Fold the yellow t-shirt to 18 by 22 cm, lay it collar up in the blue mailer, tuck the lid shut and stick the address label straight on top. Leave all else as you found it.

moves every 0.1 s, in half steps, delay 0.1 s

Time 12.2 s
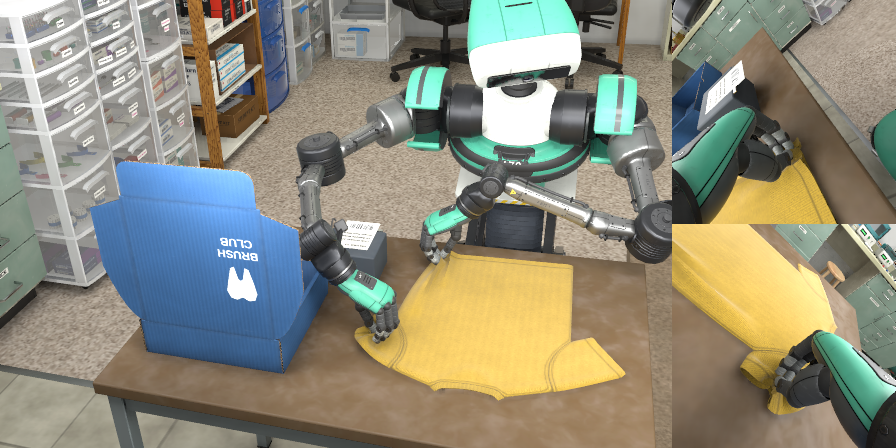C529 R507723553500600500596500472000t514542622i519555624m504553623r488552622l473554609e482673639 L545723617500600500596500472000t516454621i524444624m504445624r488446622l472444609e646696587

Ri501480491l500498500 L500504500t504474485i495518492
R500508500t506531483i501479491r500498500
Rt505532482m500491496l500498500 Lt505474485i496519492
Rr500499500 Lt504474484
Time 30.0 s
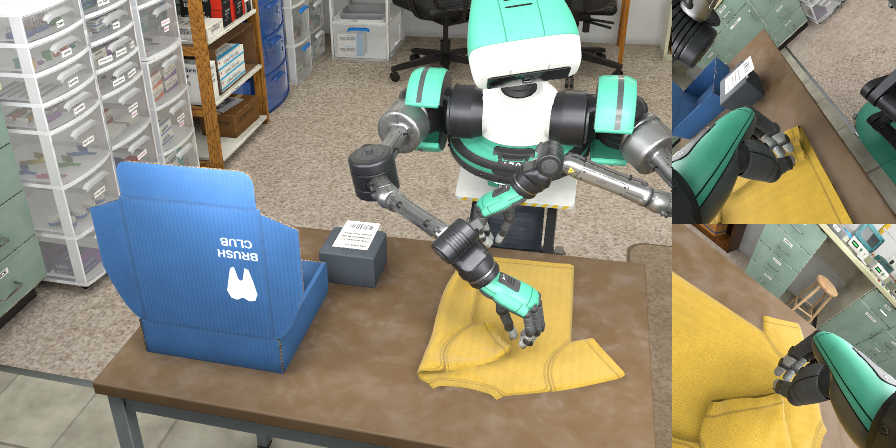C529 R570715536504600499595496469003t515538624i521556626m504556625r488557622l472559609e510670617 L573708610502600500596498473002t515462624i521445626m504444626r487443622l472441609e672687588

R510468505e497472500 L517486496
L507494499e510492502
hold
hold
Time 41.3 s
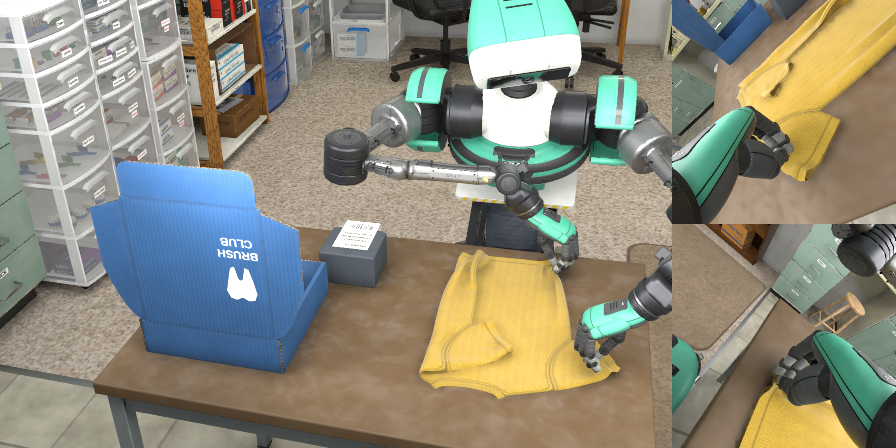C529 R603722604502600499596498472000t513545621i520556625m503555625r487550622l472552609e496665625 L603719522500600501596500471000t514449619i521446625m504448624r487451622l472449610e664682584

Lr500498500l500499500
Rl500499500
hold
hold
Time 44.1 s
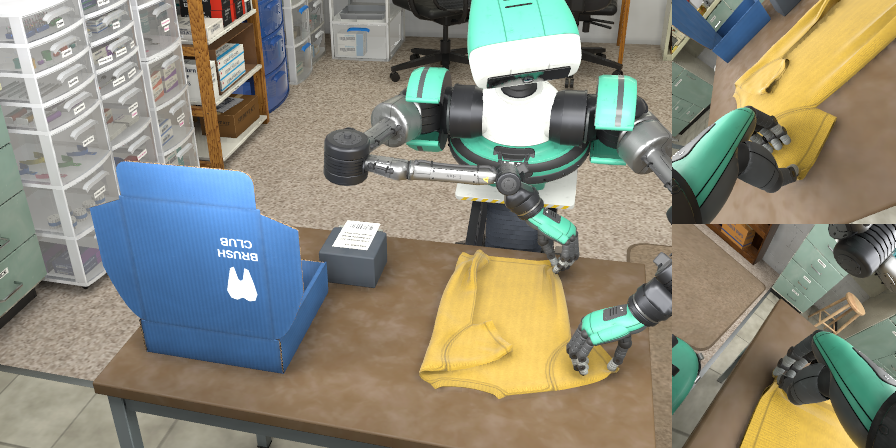C529 R603723604501600500596499472000t513546621i522554625m503556625r487550622l472551609e496665625 L603723523500600500596500472030t515476624i521431625m504431625r487430622l472429610e664684584

Lm500499501
Li499499501
Lm501499501
Lt500498500m500502500r500503500l500503500
L498506501t500496500i500504500m500505500r500505500l500504500
L494506502t500496500i501505500
Lt500499500i501502500m500501500l500503499
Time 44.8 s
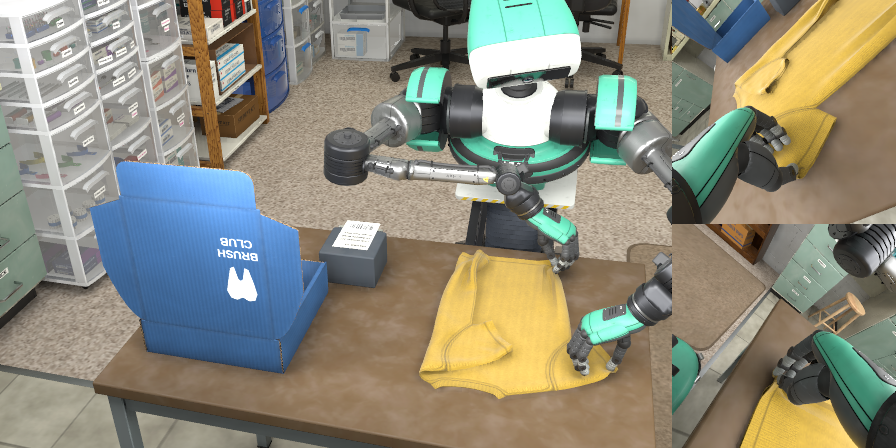C529 R603722604501600500596499472000t513546621i522554625m503556625r487550622l472551609e496665625 L603723523500600500596500472025t515473624i520432625m504434625r487434622l472432610e665684584

Lt501486497i500506499m500503499r500504500l500505499
Lt503474491i499512496m500506498r500504500
Lt503473490i499513496m500507498
Lt501487495i500508498r500503500l501503500
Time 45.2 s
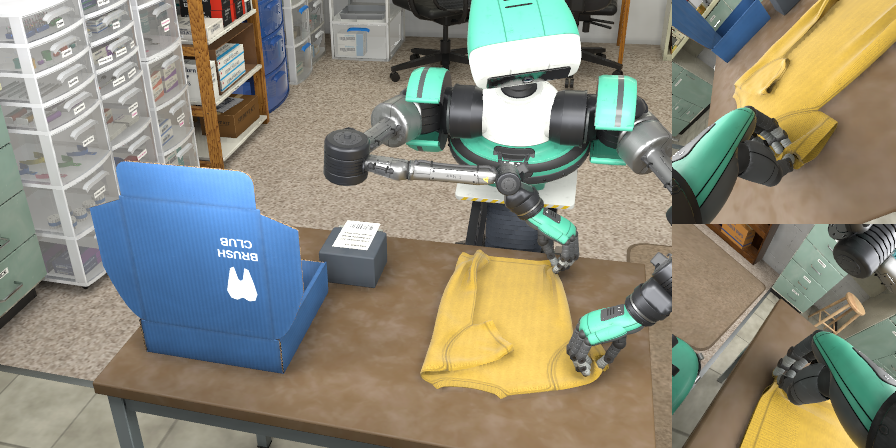C529 R603723604501600500596499472000t513546621i522554625m503556625r487550622l472551609e496665625 L602723523500600500596500472001t517456620i520441623m504439624r487438622l472437609e664684584

Lt500498500i500503500m500501501r500503500
L500502500t500500501i500502500r500503500l500503500
L497504503t501490497i500508498m500503500r500503500l500503500
L494504502t501488495i500509497m500505499r500503500
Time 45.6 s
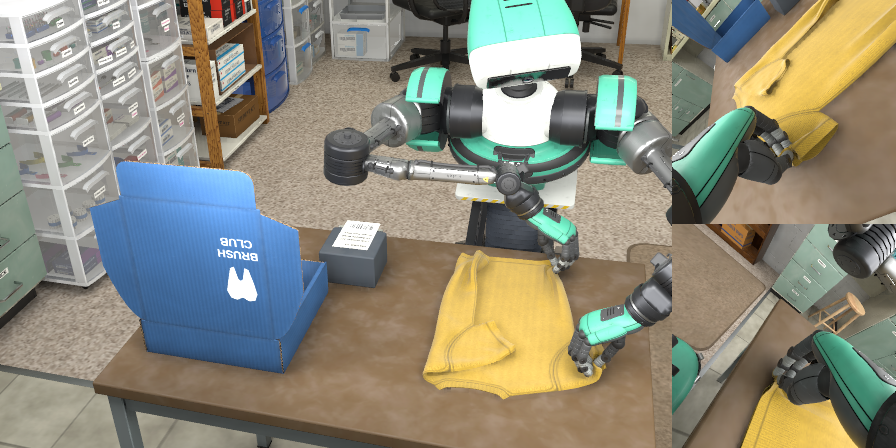C529 R603722604501600500596499472000t513546621i522554625m503556625r487550622l472551609e496665625 L602723523500600500596500472000t516456621i521442624m504442624r487442622l472440609e664684584

L494506502t501489496i500508498m500504499l500502500
Lt500492497r500502500l500502500
Lt500495498i500506499m500501500
Lt499498499i500504499r500502500l500502500
Lt499500501i500503500m500500501
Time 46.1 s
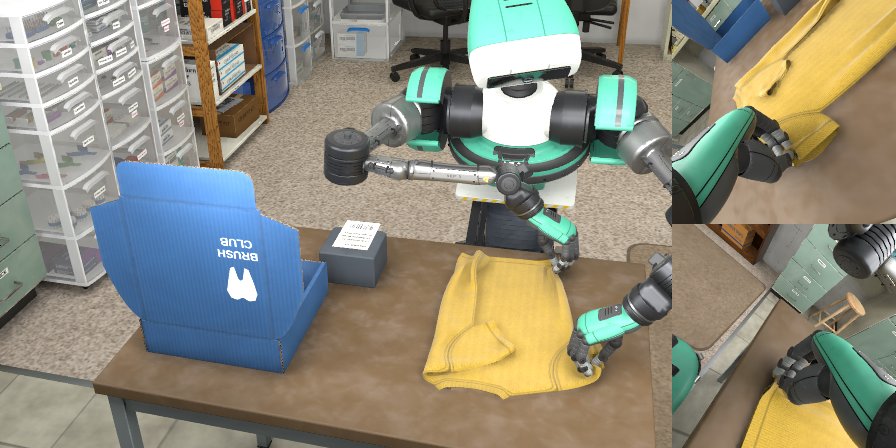C529 R603722604501600500596499472000t513546621i522554625m503556625r487550622l472551609e496665625 L601723523500600500596500472000t517457621i521442624m504444624r487445622l472443609e664684584

Lt499502501i500501500m500499501
Lt499502501
L498506501t500490496i499506498m501503499r500501500l500501500
L497506503t502477489i499513495m501506497
L497506503t504468482i499518492m501509496
L497506503
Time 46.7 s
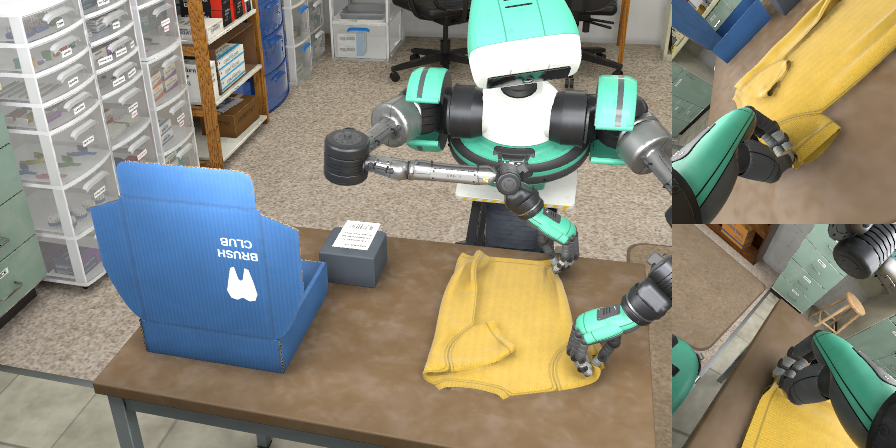C529 R603722604501600500596499472000t513546621i522554625m503556625r487550622l472551609e496665625 L601723523500600500596500472000t516458622i521444624m505446624r487447622l472445609e664684584

Lr500501500l500501500
Lt503469482i495518492m500507497l500502500
Lt503469482r500502500
Lt504469482i497519492m500507497
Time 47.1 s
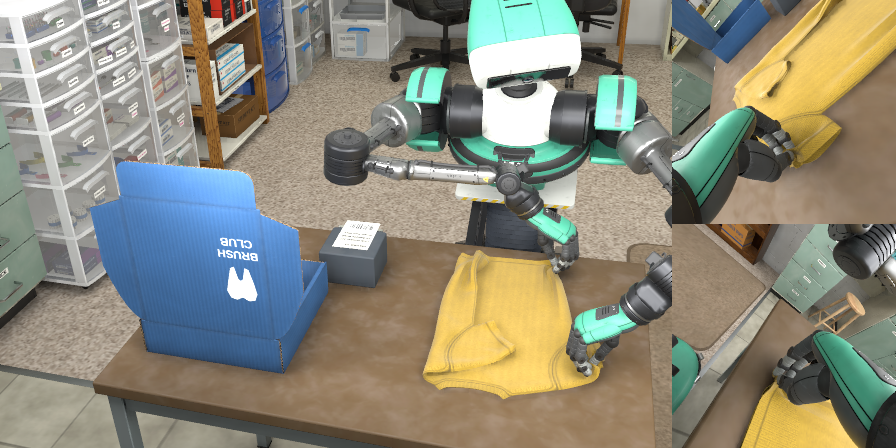C529 R603722604501600500596499472000t513546621i522554625m503556625r487550622l472551609e496665625 L601723524500600500596500472000t515456622i520443624m505447623r487448622l472446609e664684584

Li502520491m500508496
Lt507468482
Li502521491m501509496
Lm501509496r500501500l500501500
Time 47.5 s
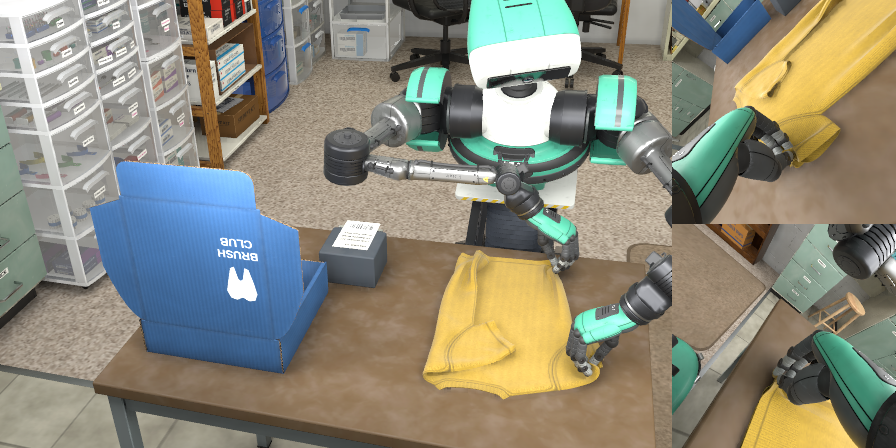C529 R603722604501600500596499472000t513546621i522554625m503556625r487550622l472551609e496665625 L600723524500600499596500472000t516456622i521444625m503447624r487449622l472447609e664684584

hold
L500506500t505468481
R499498498 L498498501t505467481
R499496498 L497492503
R500494500499500498500 L494484502i499522490
R498492501 L494480502
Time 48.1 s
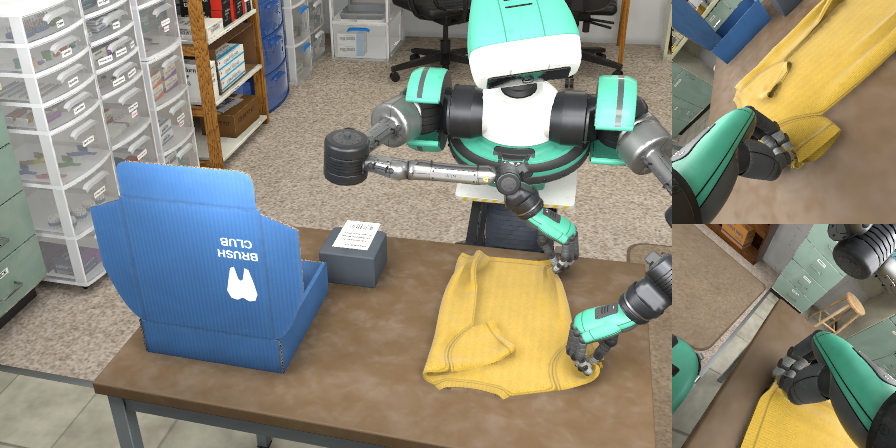C529 R603722604501600500596499472000t513546621i522554625m503556625r487550622l472551609e496665625 L600722524500600500596500472000t516456623i521443625m503448624r487450622l472448609e664684584

R498492501500500497500 L490478504
R498494501500500497500 L488478505
R498496501499500496500 L485478505
R498494501499500496500 L485476505
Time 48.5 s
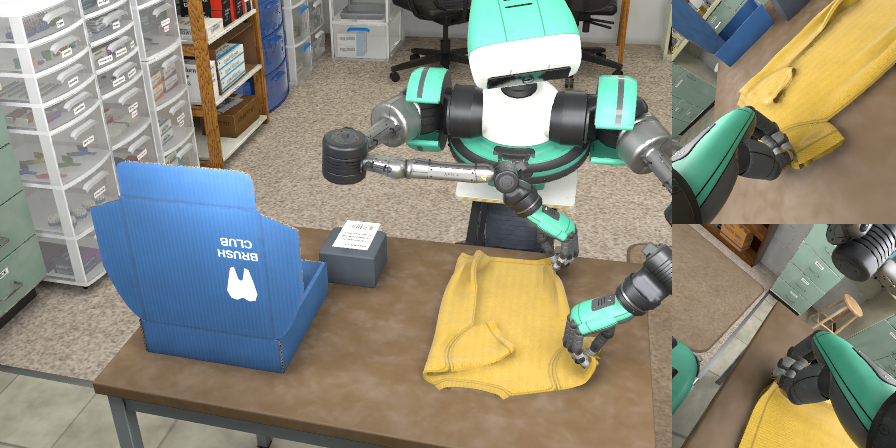C529 R603721604503600499596497472000t513546621i522554625m503556625r487550622l472551609e495665625 L598718524500600500596500472000t515456623i520443625m503448624r487450622l472448609e663682584

R496492501499500496500 L481474506502502499500
R496492501498500494500 L478474508
R496492501496500493500 L474474509500500497500
R494490502498500491500 L469472511499500496500
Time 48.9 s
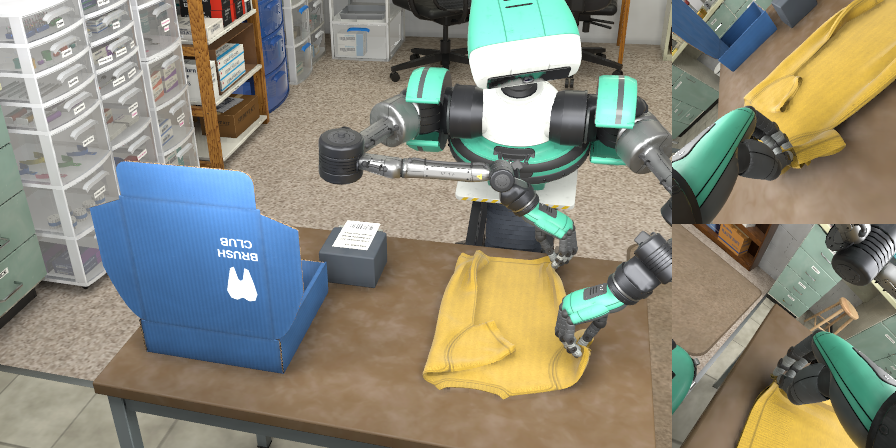C529 R602719604507600498596493472000t513546621i522554625m503556625r487550622l472551609e493666627 L595713525501600500596499471000t515456623i520443625m503448624r487450622l472448609e660680582

R493490504498500489500 L465470512498500494500
R493490504497500487500 L461472513498500494500
R491492502495500488500 L461476513496500493500
R491494502497500487500 L461482513498500491500
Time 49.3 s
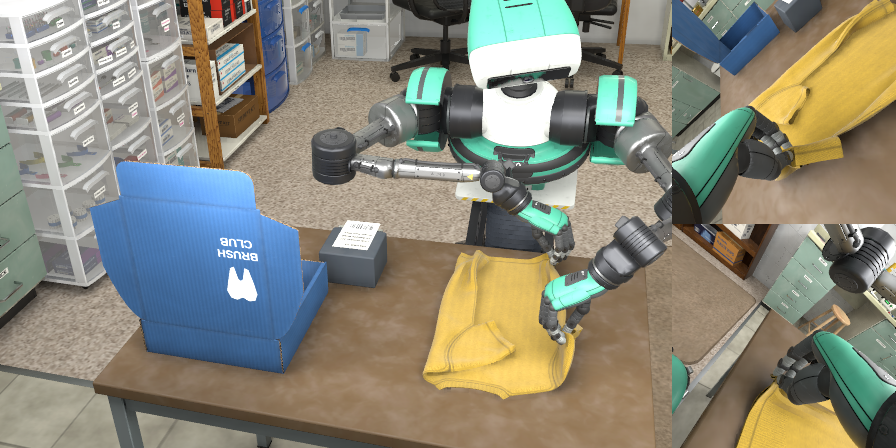C529 R601717605515599496595485472000t513546621i522554625m503556625r487550622l472551609e489667631 L587707528504600499596496471000t515456623i520443625m503448624r487450622l472448609e656678581

R491498502497500487500 L461488513498500491500
R491498502495500485500 L461494513498500491500
R491500502495502485500 L462500511496500490500
R491502502496500483500 L462504511495500488500
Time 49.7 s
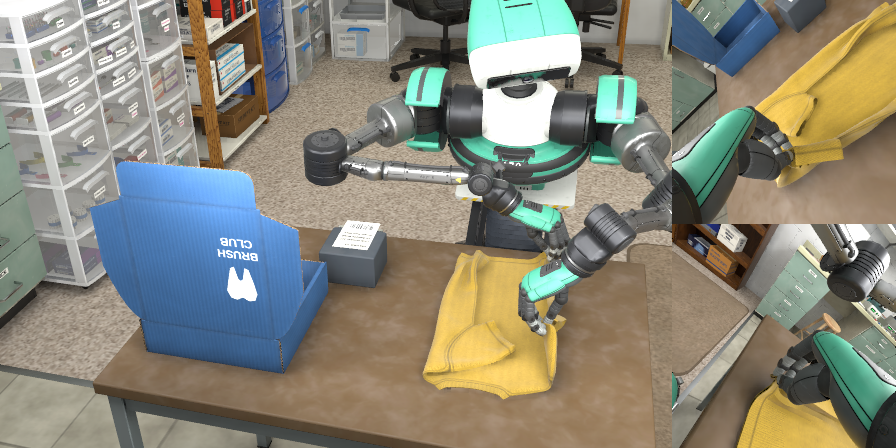C529 R600716605524597493593475473000t513546621i522554625m503556625r487550622l472551609e484670636 L579705530511599498595489471000t515456623i519443625m503448624r487450622l472448609e649675580

R493502504496500483500 L462506511495500485500
R493502504496500483500e481510527 L465510512494500484500e465482499
R491502502496500483500 L467510510494500484500
R491502502494500484500 L471512509494500487500
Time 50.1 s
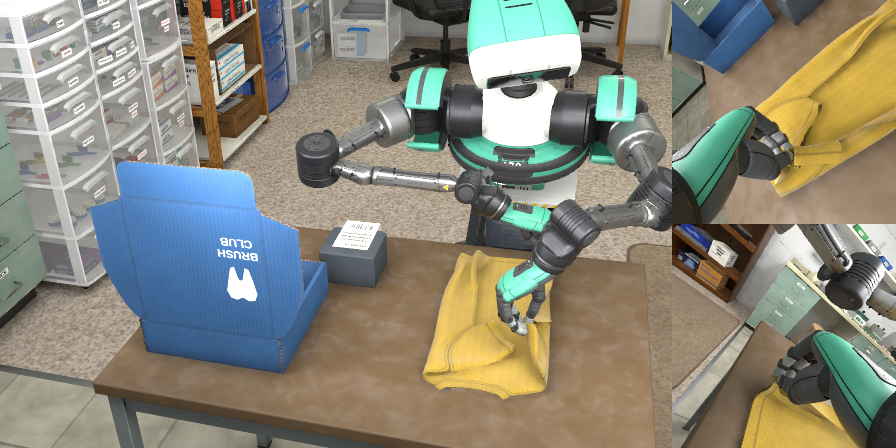C529 R599716605536593490589463474000t513546621i522554625m503556625r487550622l472551609e480674642 L572706532521598495593478472000t515456623i519443625m503448624r487450622l472448609e642672580

R493504504495500485500 L474514509495500488500
R494504502495500485500 L475516508495500488500
R494504502495500485500m502488495 L478518506495500488500
R494504502497500487500 L481520506495500488500
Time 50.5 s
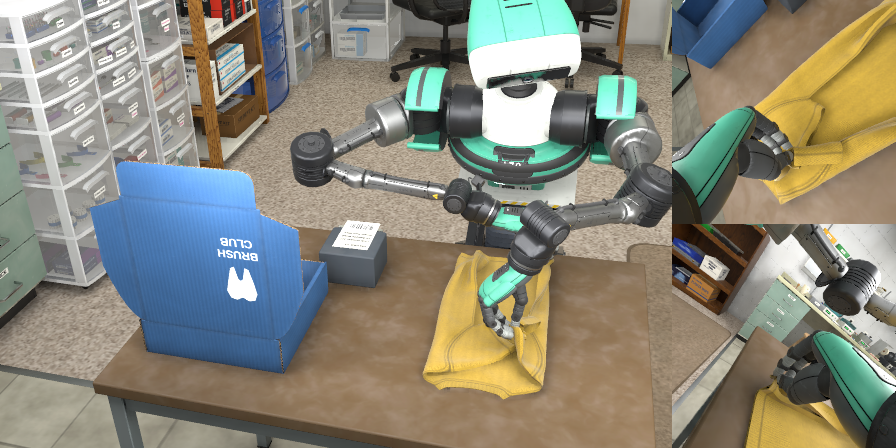C529 R597717606546588487584452476000t513546621i522553625m503556625r487550622l472551609e477676647 L566709534530595491591469473000t515456623i519443625m503448624r487450622l472448609e635671580

R494506502498500489500 L482520507496500490500
R496504501496500490500t507530482r500499499 L484522506498500491500
R496504501496500490500 L487522503498500491500
R496504501498500491500e496510511 L490518504496500493500
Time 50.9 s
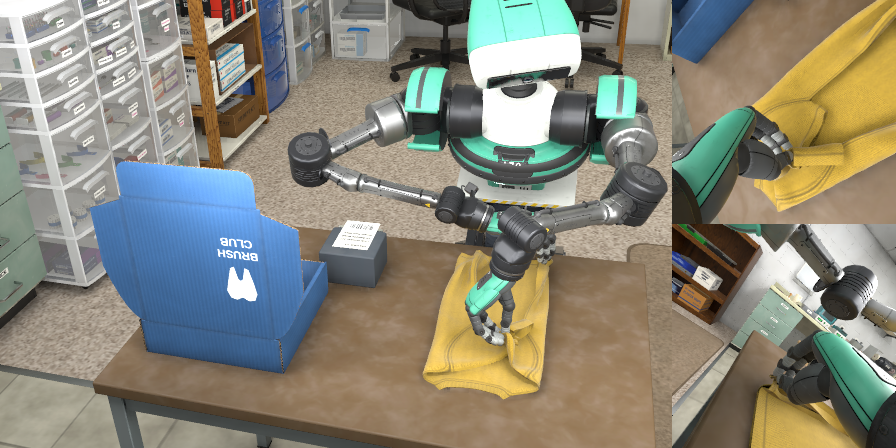C529 R596718606554583485580444477000t513546621i522553625m503556625r487549622l472551609e475678651 L563713535538592489588461474000t515456623i519443625m503448624r487450622l472448609e629671581

hold
hold
hold
hold
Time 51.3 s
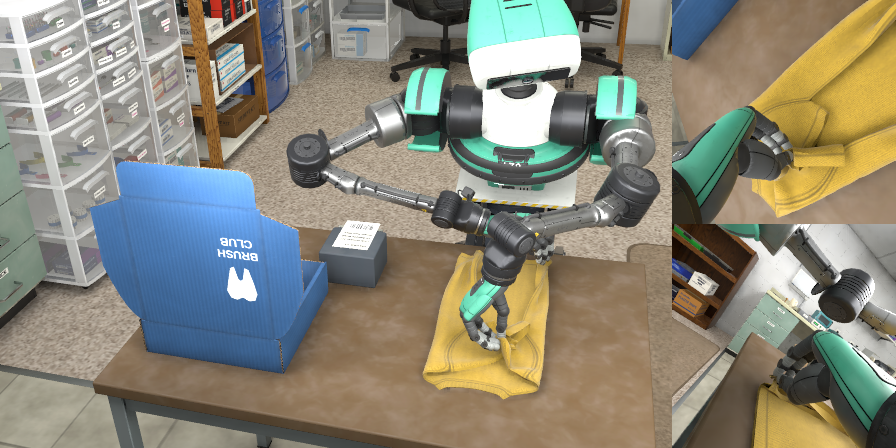C529 R596718606557581484577441477000t513546621i522553625m503556625r487549621l472551609e475679652 L562716535541591488587458474000t515456623i519443625m503448624r487450622l472448609e627671582

hold
L500500500
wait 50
R498500501 L493500504500500497500
R497500503499500498500 L485502505499500496500
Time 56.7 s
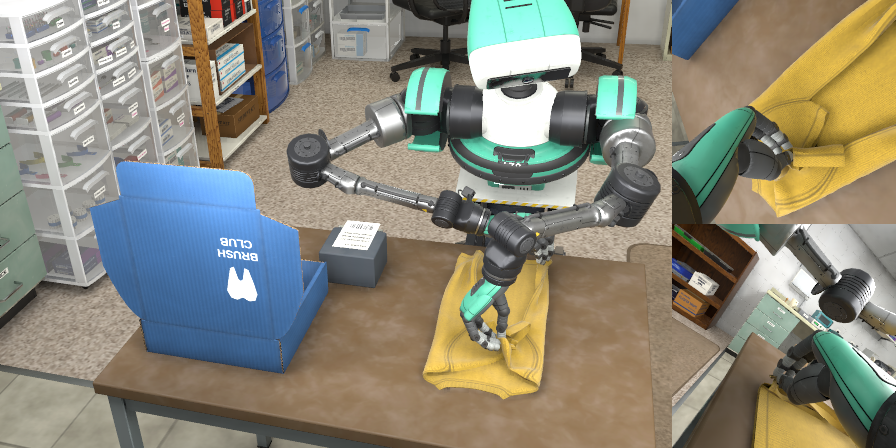C529 R596718606557581484578441477000t513546621i522553625m503556625r487549621l472551609e475679652 L562716535541591488587458474000t515456623i519443625m503448624r487450622l472448609e627671582

R495500504499500496500 L480502507498500494500
R494500502499500496500 L478500508499500493500
R494500502499500496500 L477500507498500491500
R494500502499500496500 L475502508496500493500
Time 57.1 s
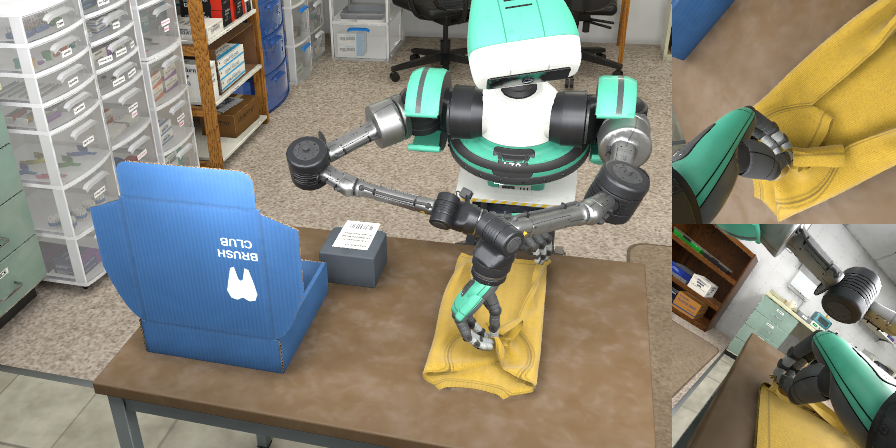C529 R595718606558580483576439478000t513546621i522553625m503556625r487549621l472551609e474682655 L558716536544589488585454475000t515456623i519443625m503448624r487450622l472448609e621670583

R494500502499500496500 L475502508496500493500
R494500502499500496500 L478502508498500494500e462482514
R496500501499500496500 L480500507498500494500e466480516
R497500503497500497500 L484500506498500494500
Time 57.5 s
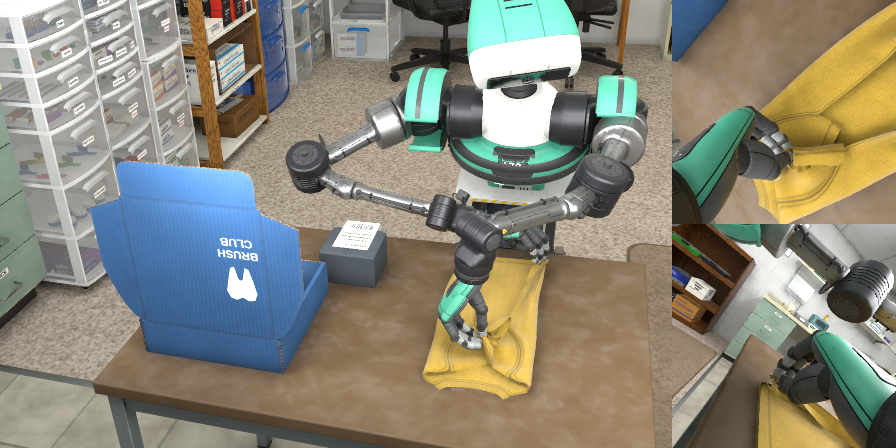C529 R594718607561578483575437478000t513546621i522553625m503556625r487549621l472551609e474686659 L553717538549586486582449475000t515456623i519443625m503448624r487450622l472448609e613667587

R498502501499500498500
hold
hold
R501498502 L500498500
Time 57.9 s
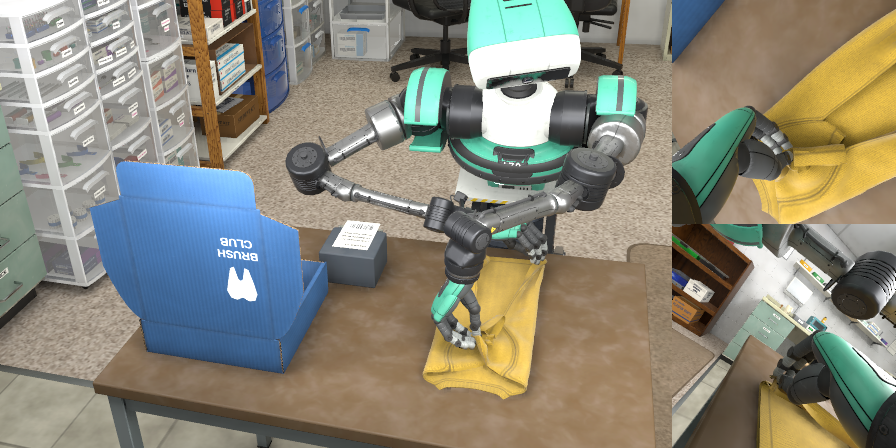C529 R593719607562577482574436479000t513546621i522553625m503556625r487549621l472551609e474688661 L551717538551585486581447476000t515456623i519443625m503448624r487450622l472448609e609666589

hold
hold
hold
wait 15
R500498500501500502500 L500498500500500503500
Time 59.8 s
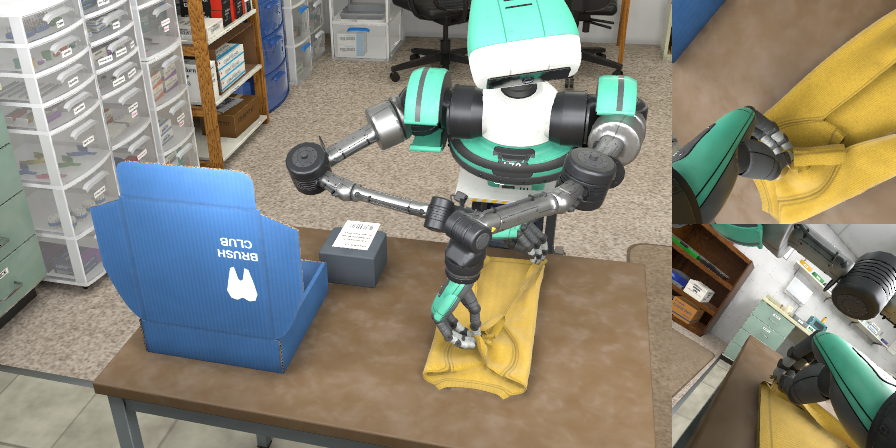C529 R594718607562577482574436479000t513546621i522553625m503556625r487549621l472551609e474688661 L551717538551585485581447476000t515456623i519443625m503448624r487450622l472448609e609666589

R501494502504500510500t506526486i498483492m501490495r500502501l500502501 L503494500504500510500t505472484i500519492m501506497r500499500l500499501
R503488500506500519500t504508496i499495497m501498498r500508501l499507501 L507488499506500519500t502489494i501508496m501498499r500493500l499493501e550502475
R504484499507500526500t503489502i500507500m501506500r500514501l500513500 L513486500509500526500t501509501i502496500m501490501r500486501l500488500
R501502502500500500500t503493503i502500500m501498500r500504500l500504500 L498502501498500494500t501514502i502493500m501489501r500490500l500491500
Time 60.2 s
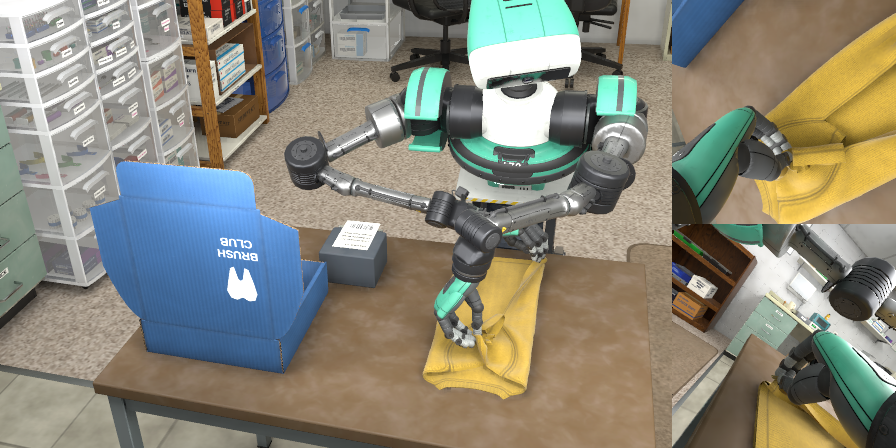C529 R593718607559579483576439478000t512546621i520555625m503557625r487553622l472555610e473683658 L552716538543589487586455475000t515457622i519443625m504446624r487446622l471444610e614666586

Rt503493503m501496500 Lt500517502i502492500m500490501r500492500l500493500
Rm500496500 Lt500510502i501495501m500496501l501495500
R500500500t500500501 Lt500503500m500499500
Rt500501500
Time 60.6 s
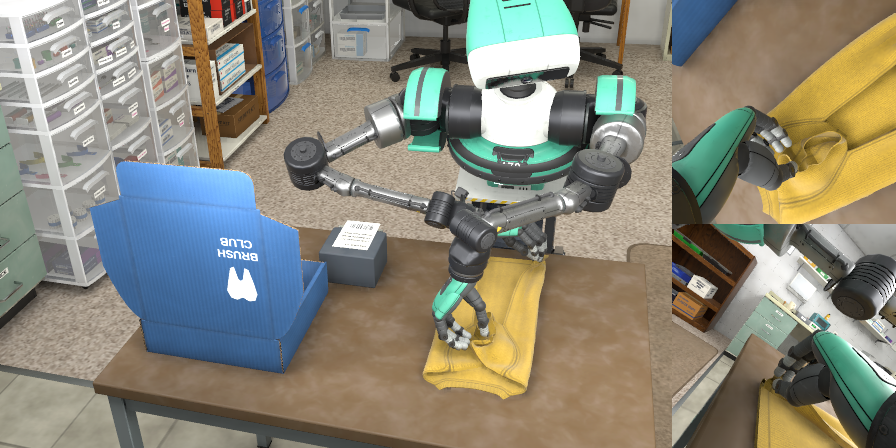C529 R593718607559579483576439478002t515538624i521555625m504555625r487556622l472558610e473683658 L551716538547587486583451475022t515472625i521435625m504435625r487436622l472434609e612666587

Lt500499500
hold
hold
hold
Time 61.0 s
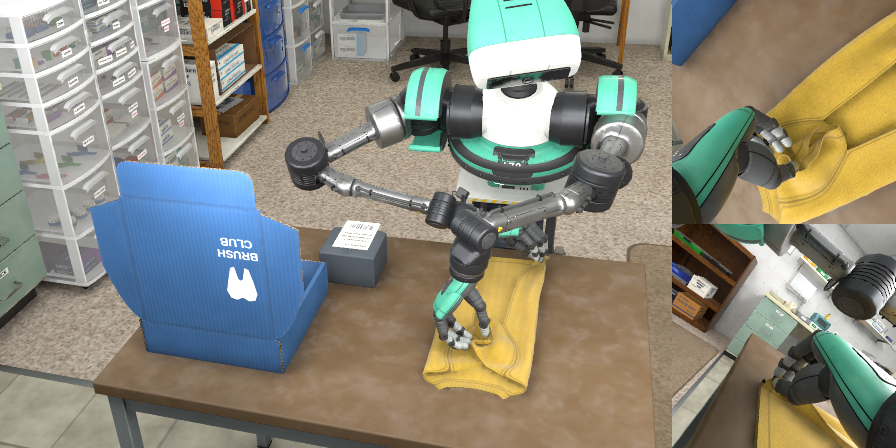C529 R594718607559579483576439478001t515539624i521555625m504555625r487555622l472557610e473683658 L551716538547587486583451475020t515471624i521435626m504436625r487436622l473433609e613666587

hold
hold
R503492500504500510500t500498500i500502500m500502500r500502500l501501500 L503492500504500510500
R506484498506500519500 L506486500506500519500
R509480495507500526500r500501500 L513484500508500525500
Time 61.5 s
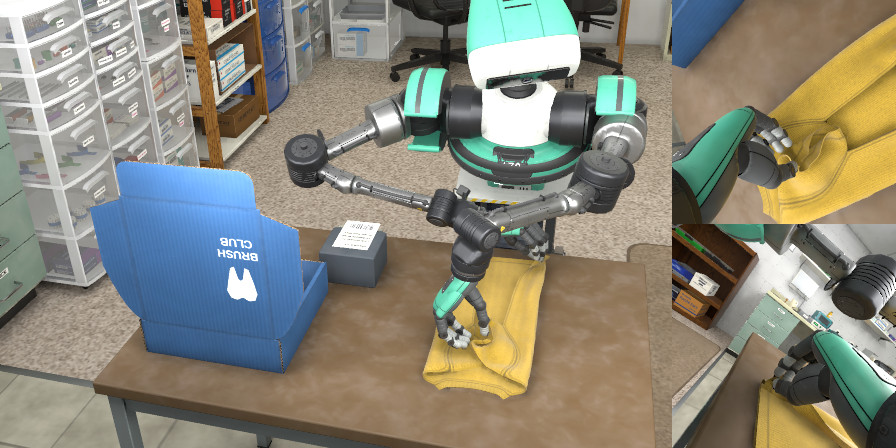C529 R594717607555582484579443477002t515538624i521555625m504556625r487556622l472558610e473681656 L551715538543589487586455475020t515471625i521435626m504436625r487436622l473433609e614666586

R510486496509500529500e518430450 L514488501509500529500
R510488496511500531500 L514490498510500533500
R512488495510500533500 L517494498510500533500
R515490495510502533500 L521496500512500532500
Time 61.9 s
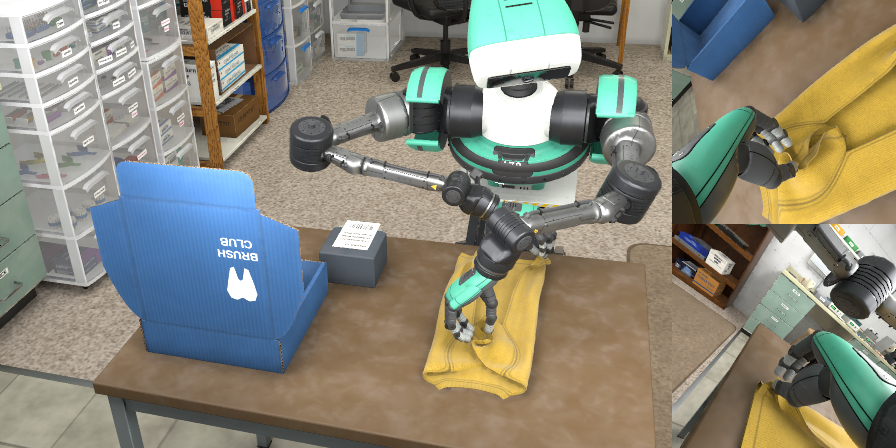C529 R595715606537592490589462474005t515537624i521557625m504557625r487557622l473558610e477666646 L553713538523597493593476472020t515471625i521435626m504436625r487436622l473433609e627670582

R516492494509502535500 L521496500510500533500
R519492494510500533500 L524496500510500533500
R519494494511498531500 L524498500511500531500
R517496496508498528500 L521498500509500526500
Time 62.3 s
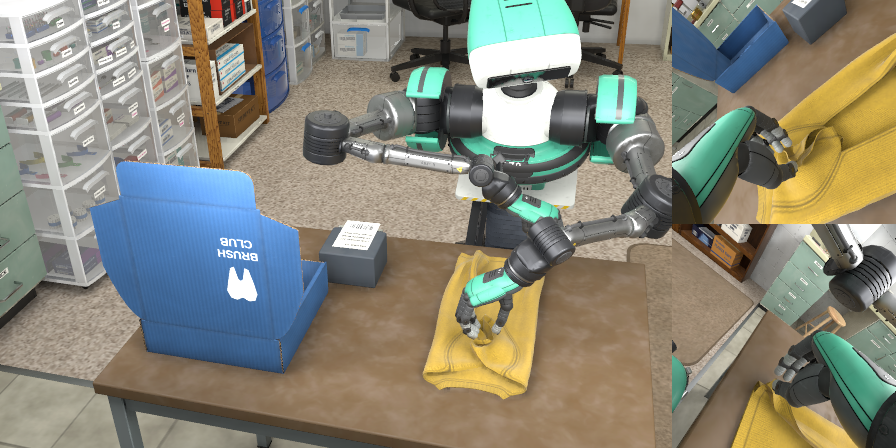C529 R597714605513599497595487472005t515537624i521557625m504557625r487557622l473558610e485658634 L557712538499600500596500472020t515471625i521435626m504436625r487436622l473433609e641678581

R516498497506500522500 L517500501508500522500
R510498499503500513500e526476481 L511500501505500515500
hold
hold
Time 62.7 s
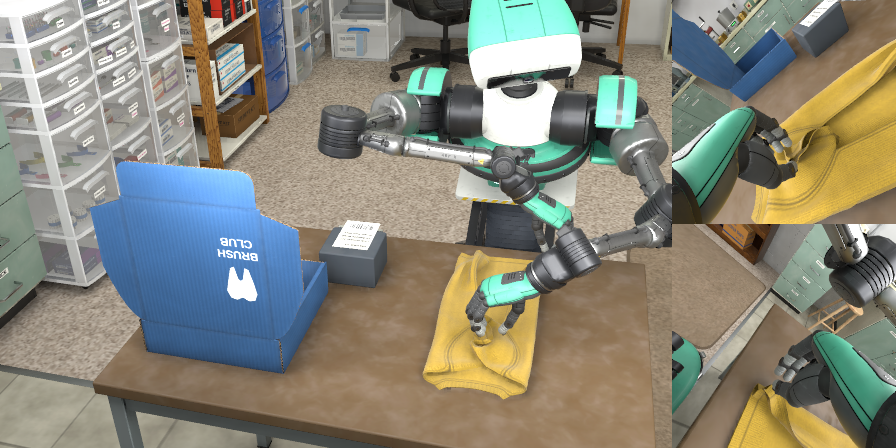C529 R599714604500600500596501472005t515537624i521557625m504557625r487557622l473558610e494652627 L560713538486599504595515472020t515471625i521435626m504436625r487436622l473433609e648683582

L498498501
hold
hold
R521504490501500502500 L514504498t500494500i500506500m500505500r500506500l500505500
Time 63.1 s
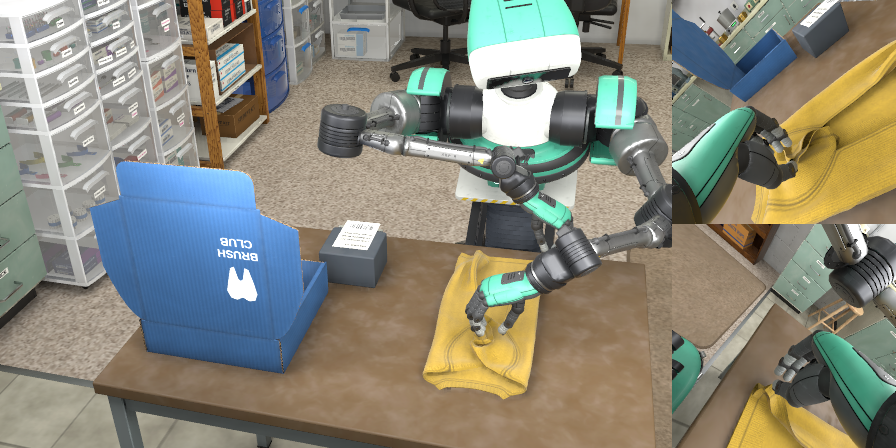C529 R599714604500600500596500472005t515537624i521557625m504557625r487557622l473558610e494651627 L560712539486599504595515472020t515471625i521435626m504436625r487436622l473433609e648684582

R540508482501500504500 L527508498501500502500
R544510483504500507500 L529512496503500503500i500507500m500505500r500506500l500505500e527504503
R534510487502500509500 L521510497501500504500i500502499l500505500
R518510493502500509500 L510510499501500504500t500493497i500505498m500502499r500502500
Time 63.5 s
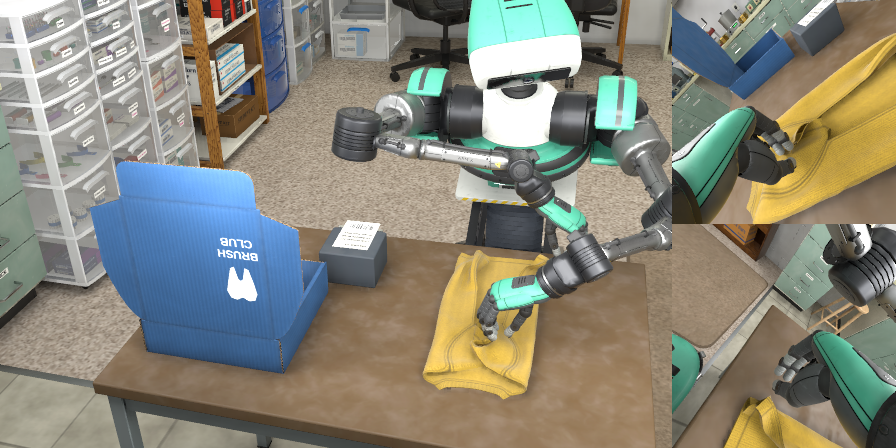C529 R606715601496600502596505472005t515537624i521557625m504557625r487557622l473558610e501651622 L564714538485599505595516472009t515465625i521442626m504441625r487442622l472438609e652685582

R504512499502500509500 L501512502501500504500t500498500i500501500m500502500l500502500
R495512504502500509500 L493512504502500506500t500496499i500502500m500501500
R490510504504500510500 L487510506502500506500t501490497i499505498m500502499
R485506505502500509500 L482506507t500501500i500499500m500501500
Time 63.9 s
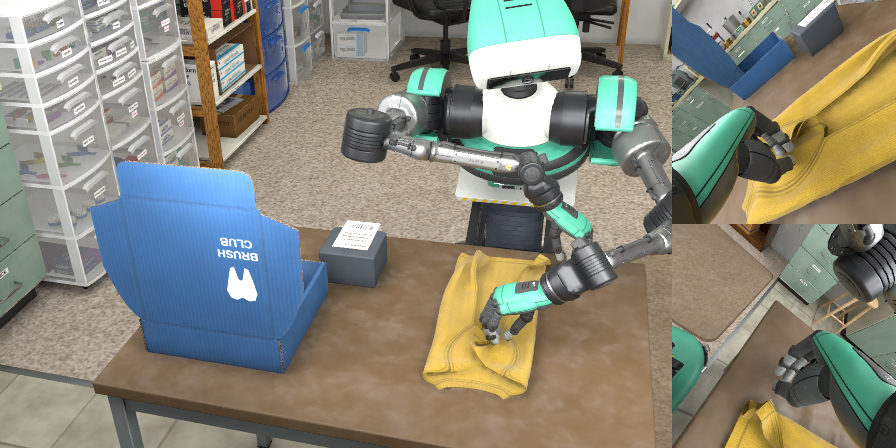C529 R606718601489599504595512472005t515537624i521557625m504557625r487557622l473558610e506651619 L564717538481598506594520473002t515461624i521445625m504443625r487443622l472441609e653686583

R484502506 L481504506t500498500i500501500m500501500r500505500l500505500
R481502506 L478502506t501494498i500504499m500502500
R478500506 L475500508t501491497i500506498m500502499
R477500507e478492514 L477500510t501494498r500502499l500502500
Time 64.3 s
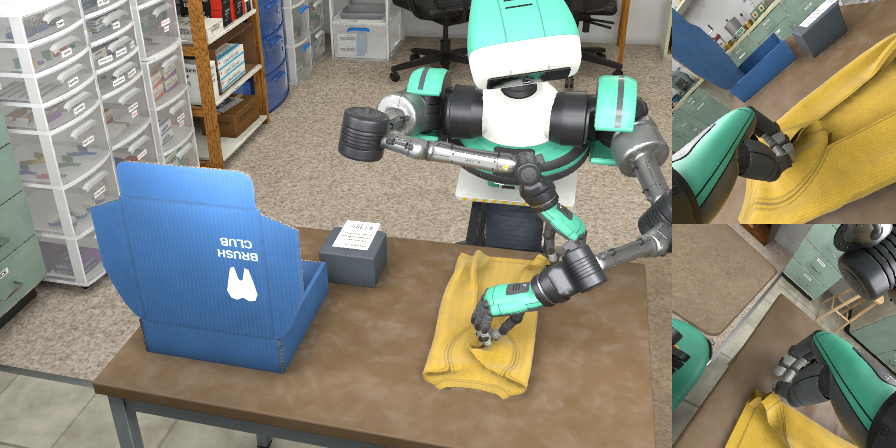C529 R603719602486599504595514472005t515537624i521557625m504557625r487557622l473558610e505651620 L560718540480598506594521473000t516457622i521446625m504445624r487447622l472445609e651687583

R478500508 L477500510t500498499i500503499
R480500507 L475500508t500507502i500497501m500498501r500495500l500495500
R480500507 L475500508
R504498499 L507498499t500505502
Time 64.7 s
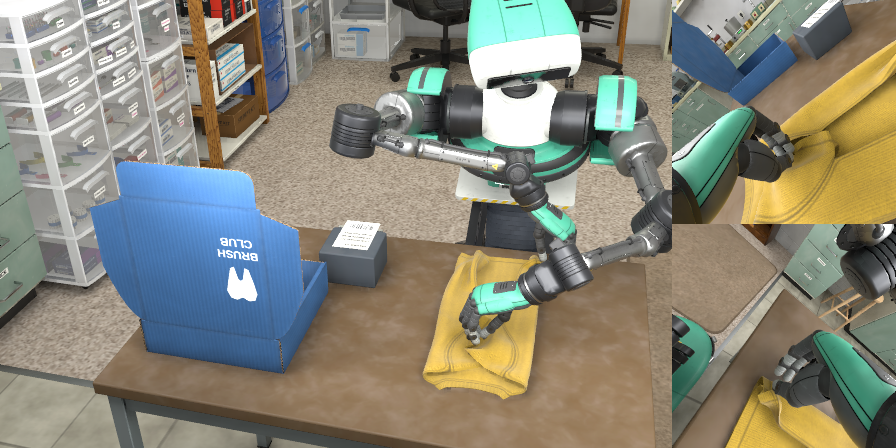C529 R598719603486599504595514472005t515537624i521557625m504557625r487557622l473558610e501650623 L554718541480598506594521473000t515459623i521445625m504445624r487446621l472444609e647687583

hold
R511500498
L498500501
hold
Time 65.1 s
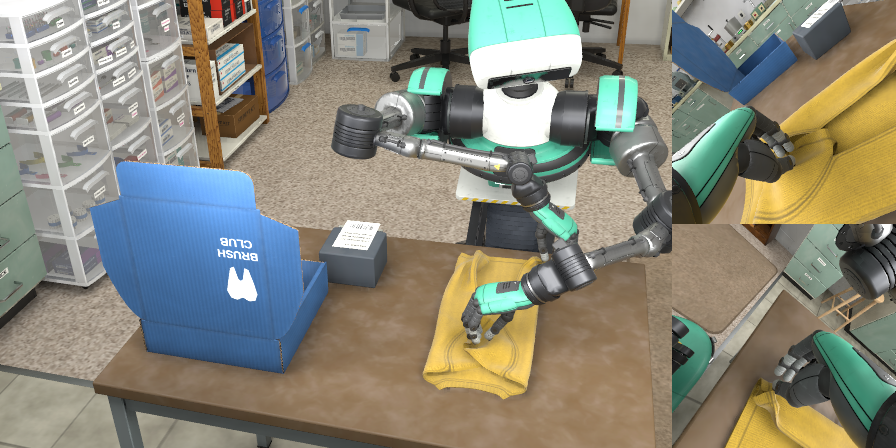C529 R599719603486599504595515472005t515537624i521557625m504557625r487557622l473558610e501650622 L556718541480598506594521473004t515463625i521444625m504444625r487443622l472441609e648688583

hold
hold
R493498504 L493500504
R484498506 L484500506
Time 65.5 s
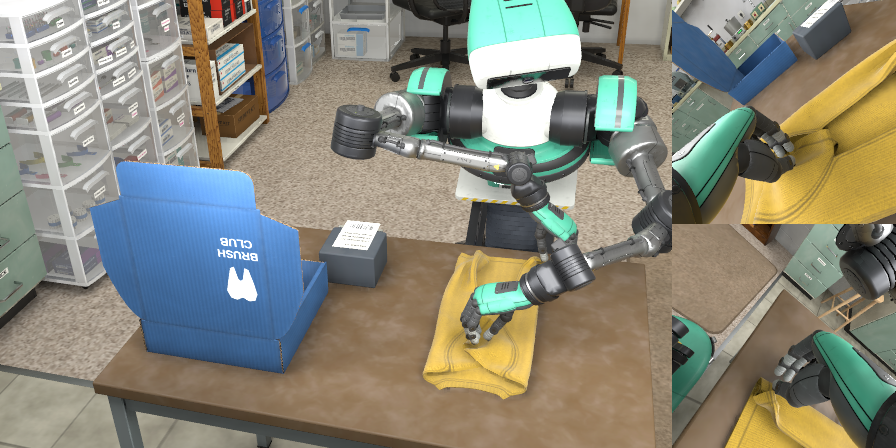C529 R599719603486599504595514472005t515537624i521557625m504557625r487557622l473558610e501650622 L556718541480598506594521473004t515463625i521444625m504444625r487443622l472441609e648688583

R480498507 L478500508
R478498508499500498500 L477498507
R480498507 L478498506
R480498507 L478498506499500498500
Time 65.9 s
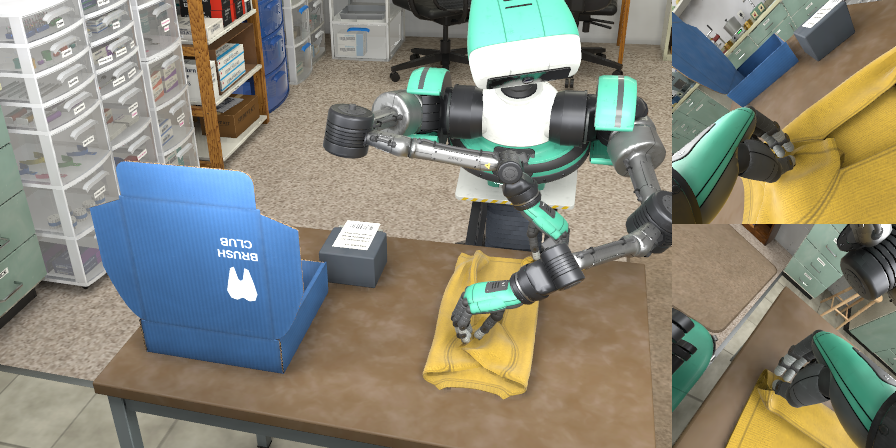C529 R595718604487599504595513472005t515537624i521557625m504557625r487557622l473558610e498651625 L551718542480598506594521473004t515463625i521444625m504444625r487443622l472441609e645688583

R480500507499500498500e476496518 L477500507497500497500
R477500507499500496500 L475498508498500494500
R477498507498500494500 L474496507496500493500
R478498506498500494500 L477496504496500493500
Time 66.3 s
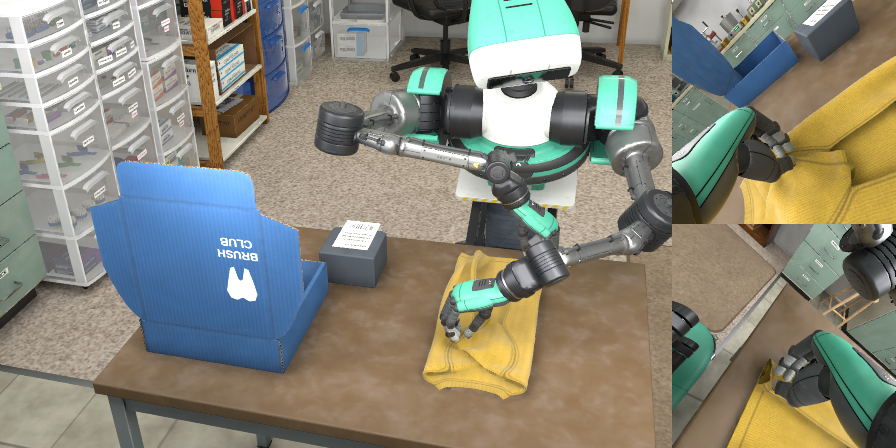C529 R590718606489599503595511472005t515537624i521557625m504557625r487557622l473558610e493651629 L546718543483598505594518472004t515463625i521444625m504444625r487443622l472441609e641686583

R478494506498500494500 L483492502498498491500
R478490506498502494500 L489486499499498493500
R479478503499504493500 L490478495498496494500
R477468501499506493500 L493470492498494494500
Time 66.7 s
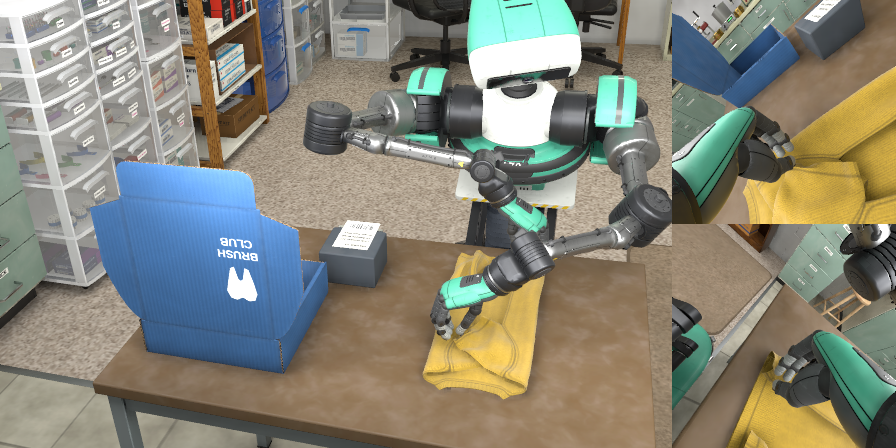C529 R586717607494600501595506471005t515537624i521557625m504557625r487557622l473558610e486652634 L543716543489599504596512473004t515463625i521444625m504444625r487443622l472441609e636683582

R477458501496508493500 L493460492496492493500
R480456501496510493500e475486538 L493458492498492494500
R487470500e484488524 L495472494499494496500
R494488500
